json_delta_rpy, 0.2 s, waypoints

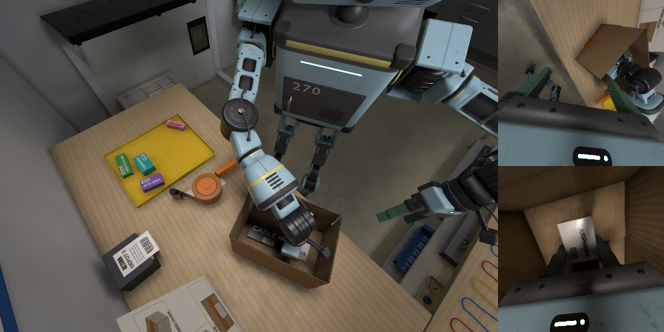R 554 70 37, 1 14 -99, 100 -4 0, 54. L 448 269 245, 22 -41 -88, 42 -78 47, 108. Base. Camera 746 -13 782, -49 -18 -85, -36 93 0

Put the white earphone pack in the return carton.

{"right": {"position": {"x": 0.1, "y": 0.0, "z": -0.1}, "grip": 0.66}, "left": {"position": {"x": 0.1, "y": 0.1, "z": 0.0}}, "base": {"forward": -0.1, "left": 0.0, "turn_left": 0.0}}
